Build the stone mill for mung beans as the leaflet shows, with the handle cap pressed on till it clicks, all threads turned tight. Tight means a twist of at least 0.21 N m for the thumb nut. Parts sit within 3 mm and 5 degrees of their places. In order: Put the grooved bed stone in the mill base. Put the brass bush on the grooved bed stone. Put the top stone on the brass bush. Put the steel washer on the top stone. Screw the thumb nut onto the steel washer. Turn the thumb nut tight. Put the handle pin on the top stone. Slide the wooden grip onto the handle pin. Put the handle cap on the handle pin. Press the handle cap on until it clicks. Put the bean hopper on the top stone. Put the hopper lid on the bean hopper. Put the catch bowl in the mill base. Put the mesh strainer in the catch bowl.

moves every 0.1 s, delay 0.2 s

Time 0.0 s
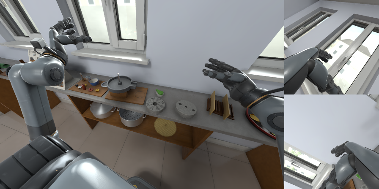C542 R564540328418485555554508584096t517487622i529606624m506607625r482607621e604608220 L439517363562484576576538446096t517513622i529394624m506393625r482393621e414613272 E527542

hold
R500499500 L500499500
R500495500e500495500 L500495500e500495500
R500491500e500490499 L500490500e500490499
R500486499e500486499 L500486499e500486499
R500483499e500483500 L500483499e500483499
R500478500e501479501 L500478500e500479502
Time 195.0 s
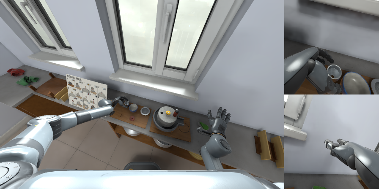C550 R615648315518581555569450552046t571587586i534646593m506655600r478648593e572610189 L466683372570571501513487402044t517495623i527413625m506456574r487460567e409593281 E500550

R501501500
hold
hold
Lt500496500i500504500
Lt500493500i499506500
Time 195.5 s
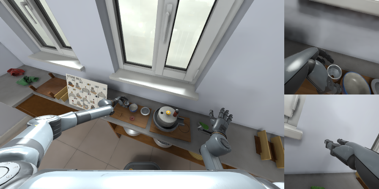C550 R617648315519582554572450549046t571587586i534646593m506655600r478648593e571611191 L466683372570571501513487402044t517495623i527413625m506456574r487460567e409593281 E500550

Li499506500
Lt500496500i499506500
Lt500497500i499505500
Li499505500
Lt500497500i500505500
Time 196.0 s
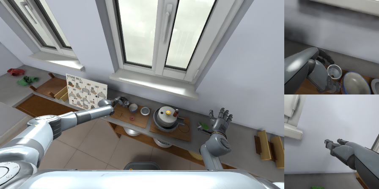C550 R617648315519582554571450549046t571587586i534646593m506655600r478648593e571611191 L466683372570571501513487402034t517488623i527420625m506456574r487460567e409593281 E500550

Lt500496500i500504500
Li500504500
Lt500496500i500504500
Lt500499500i500501500
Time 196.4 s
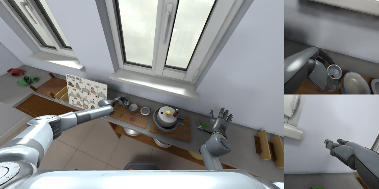C550 R617648315519582554571450549046t571587586i534646593m506655600r478648593e571611191 L466683372570571501513487402027t517485623i526426625m506456574r487460567e409593281 E500550

Lt501495500i500504499m500500499r500500499
Lt501491499i500508498m500500497r500500497
Lt501490499i500509498
Lt500489499i499510499m500500497r500500497
Lt501489499m500500497r500500497
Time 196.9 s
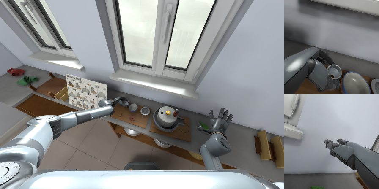C550 R617648315519582554571450549046t571587586i534646593m506655600r478648593e571611191 L466683372570571501513487402025t517483623i526428624m506456572r487460565e409593281 E500550

Li499510498m500500497r500500497
Lm500500497r500500497
hold
L500499500m500500497r500499497
L500492500
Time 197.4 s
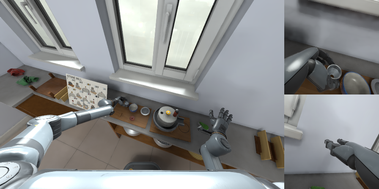C550 R617648315519582554571450549046t571587586i534646593m506655600r478648593e571611191 L466683372570571501513487402024t516482624i526428625m506456568r487460561e409593282 E500550

L500483500m500500497r500499498
L501472499
L505465496m500499498r500499499
L517463490500499499500e487505478
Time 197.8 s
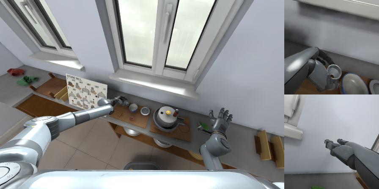C550 R617648315519582554571450549046t571587586i534646593m506655600r478648593e571611190 L466679372570571501514487402024t516483624i526428625m506456565r487459558e407593279 E500550

L528464483500498499500e493513475
L534465480500498500500e498517476
L537467479500498500500e503517481
L539470478500498500500e507516485
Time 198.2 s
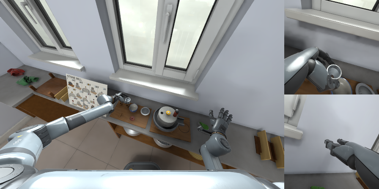C550 R617649315519582554571450549046t571587586i534646593m506655600r478648593e571611191 L473664368571571502515487402024t516482624i526428625m506455563r486458557e401595270 E500550

L540474477500498500500e511516489
L542478476500498499500e515518491
L544482476500498499500e519519493
L546485474500498500500e523519495
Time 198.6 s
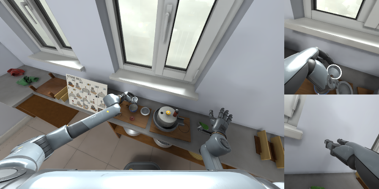C550 R617649315519582554571450549046t571587586i534646593m506655600r478648593e571611191 L490650358570571504519487403024t516482624i526428625m506455563r486458557e404603263 E500550

L545487474500498500500e526518496
L546487474500498500500e528517496
L545487474500498500500t503490499e530515498
L545487474500498500500e531514499
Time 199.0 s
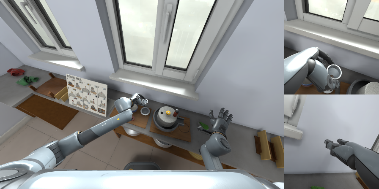C550 R617648315519582554571450549046t571587586i534646593m506655600r478648593e571611191 L510643348570571507522487403024t516482624i526428625m506455563r486458557e414611260 E500550

L543489475500498500500e532512500
L538493479e529509500
L530498484500499499500e523507499
L517506490e513504497
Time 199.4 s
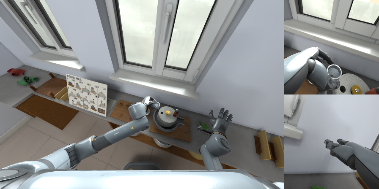C550 R617648315519582554571450549046t571587586i534646593m506655600r478648593e571611191 L529637336570571509525488404025t517483624i526429625m506455563r486458557e428617260 E500550

L506511496
L500508499
L499503500
L499501500
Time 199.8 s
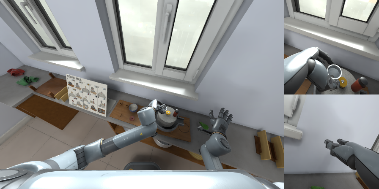C550 R617649315519582554571450549046t571587586i534646593m506655600r478648593e571611191 L538639332570571510526488404025t517483624i526429625m506455563r486458557e434619259 E500550

hold
hold
L500501501500500501500
L500503502
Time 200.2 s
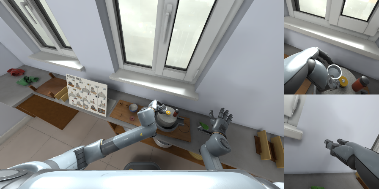C550 R617648315519582554571450549046t571587586i534646593m506655600r478648593e571611191 L538640332570571510526488404025t517483624i526429625m506455563r486458557e434619258 E500550

L501504502
L501504501
L501504501
L500505500
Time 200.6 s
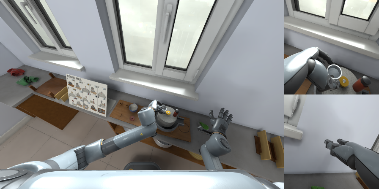C550 R617648315519582554571450549046t571587586i534646593m506655600r478648593e571611191 L538641332569571510526488404025t517483624i526429625m506455563r486458557e434619259 E500550

L500505500
L500505500
L500505500
L500505500
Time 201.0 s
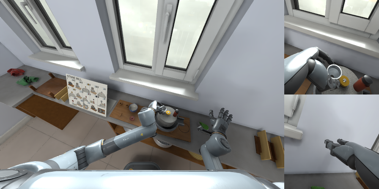C550 R617648315519582554571450549046t571587586i534646593m506655600r478648593e571611191 L538643333570571510526488404025t517483624i526429625m506455563r486458557e435620258 E500550

L500505500
L500504500
L500504500
L500503500
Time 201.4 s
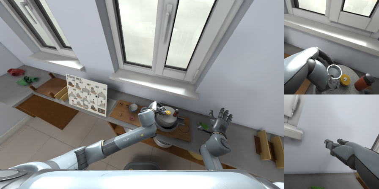C550 R617648315519582554571450549046t571587586i534646593m506655600r478648593e571611191 L538645332570571510526488404025t517483624i526429625m506455563r486458557e435620258 E500550

hold
hold
Lt500490498i499509498
L500502500t500495499i500504499
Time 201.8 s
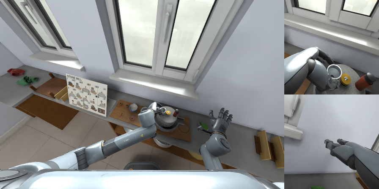C550 R617648315519582554571450549046t571587586i534646593m506655600r478648593e571611191 L538646333570571510526488404025t517483624i526429625m506455563r486458557e435620257 E500550

Lt500501500i500499500
hold
Lt500502500i500499500
Lt500502500i500498500
Lt500503500i500497500
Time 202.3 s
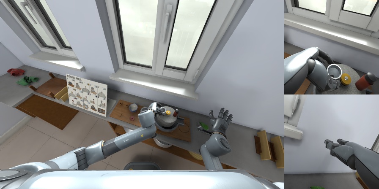C550 R617648315519582554571450549046t571587586i534646593m506655600r478648593e571611191 L538647333570571510526488404027t517484624i526427625m506455563r486458557e435620257 E500550

L496497499t500507500i501491500m500501505r500501504
L492493498t500504500m500502507r500502506
L487489497m500501508r500502507e487497500
L483486496m500500506r500501505
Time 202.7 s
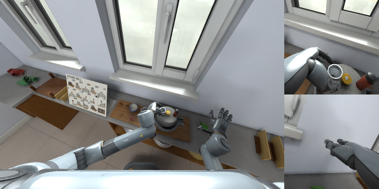C550 R617648315519582554571450549046t571587586i534646593m506655600r478648593e571611191 L537646332570571510526488404035t517489624i526421625m506456566r487458559e434620257 E500550

L482482496m500499504r500500504
L483482496
L488485496500500501500m500500502
L493490497m500500501
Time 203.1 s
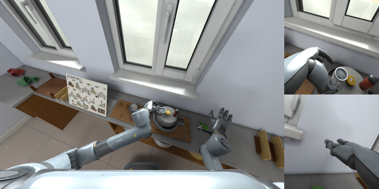C550 R617648315519582554571450549046t571587586i534646593m506655600r478648593e571611191 L530639331570571510526488404037t517490623i527418625m506456574r487460566e428619256 E500550

L497495499
hold
hold
hold
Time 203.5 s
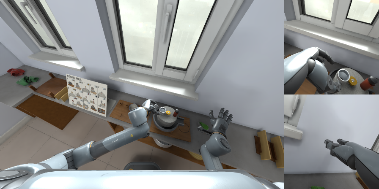C550 R617648315519582554571450549046t571587586i534646593m506655600r478648593e571611191 L527636329569572510527488404037t517490623i527418625m506456575r487460567e425618255 E500550

Lt500502501i500496501
Lt500509501i501489501
Lt500517500i502483500
Lt500519498i502483498
Lt500513497i501489498
hold
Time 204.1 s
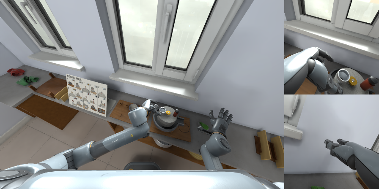C550 R617648315519582554571450549046t571587586i534646593m506655600r478648593e571611191 L527636330569572510527488404058t517504624i528403626m506456575r487460567e425618255 E500550

hold
hold
hold
L495504501499499502500t500493502i500501501
L490508502498497504500t500486502i499507501
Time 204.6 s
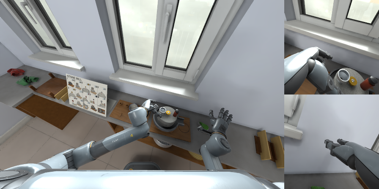C550 R617648315519582554571450549046t571587586i534646593m506655600r478648593e571611191 L527636330569572510527488404071t517513622i529395624m506456575r487460567e425618255 E500550

L485513503497495507500t500484499i499511501
L481518504497494510500t500487495i499514498e498498504
L479521504496494512500t500489488i499512494
L477522505496494513500t500488486i499512488
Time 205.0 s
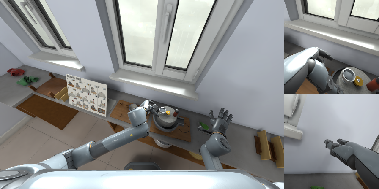C550 R617648315519582554571450549046t571587586i534646593m506655600r478648593e571611191 L523639330564576511531487406054t517500623i528403625m506456575r487460567e425618255 E500550

L476522505496493513500t500489490i499511487
L476522504496493513500t500490495i499510491
L477523504496493513500t500491499i499510496
L477523505496493513500t500495499i499509498
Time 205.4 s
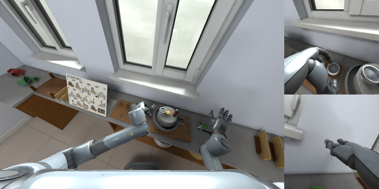C550 R617648315519582554571450549046t571587586i534646593m506655600r478648593e571611191 L512649332547587512543489410029t517484609i527421613m506456575r487460567e425617256 E500550

L477523505496493512500e503499507
L477523505495493512500i500503500e504498508
L477523505495493513500e506499508
L477523505496493513500t500501500
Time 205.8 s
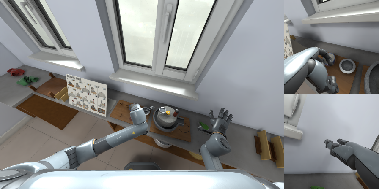C550 R617648315519582554571450549046t571587586i534646593m506655600r478648593e571611191 L501660334529595510554493416016t517476608i526432609m506456575r487460567e426617258 E500550

L477524505496493513500t501499500i500503499m500500499r500500499
L479525505496493512500t500499500i500499500m500500501r500500501
L484526503497495509500i500499500m500500501r500500501
L490525502499497505500
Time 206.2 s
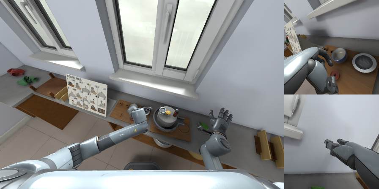C550 R617648315519582554571450549046t571587586i534646593m506655600r478648593e571611191 L490671337509599505563499423015t517476607i526433609m506456575r487460566e429617261 E500550

L496519501500499502500
L498513500r500500499
L499507500
hold
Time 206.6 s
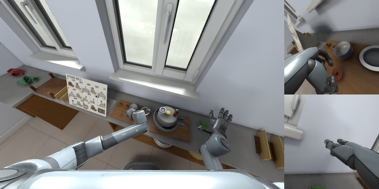C550 R617648315519582554571450549046t571587586i534646593m506655600r478648593e571611191 L485681338499600503567503426015t517475607i526433609m506456575r487460567e433618262 E500550

hold
hold
L498502501
L495505502
L492509503
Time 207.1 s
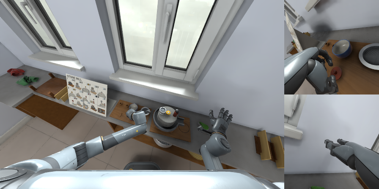C550 R617648315519582554571450549046t571587586i534646593m506655600r478648593e571611191 L485683338499600503567503426015t517475607i526433609m506456575r487460566e433618262 E500550

L491513503e497498503
L494514502
L497512502
L499509501
